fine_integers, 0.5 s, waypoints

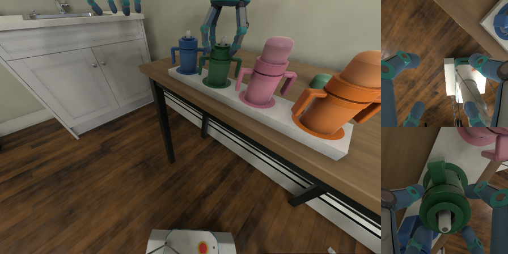R 537 -66 916, 0 0 -100, -45 89 0, 65, tips 0 -39 123, 39 0 123, 0 40 123, -39 0 123. L 574 190 986, 0 0 -100, 65 -76 0, 77, tips 0 46 122, 45 0 123, 0 -45 123, -45 0 123. Base. Camera 159 3 1000, 70 2 -71, 3 -100 0
53686,-6620,91562,7333,-30518,-68,6531,0,-3917,12285,3916,0,12266,0,3954,12289,-3899,0,12316,57370,18994,98571,-29440,-10956,28,7742,0,4552,12241,4532,0,12273,0,-4530,12275,-4534,0,12284,0,0,0

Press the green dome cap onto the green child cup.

53918,-11333,96038,7258,-30544,-66,7800,0,-4589,12278,4607,0,12262,0,4642,12285,-4582,0,12310,57368,18993,98566,-29442,-10954,26,7772,0,4569,12241,4566,0,12275,0,-4588,12275,-4588,0,12284,0,0,0
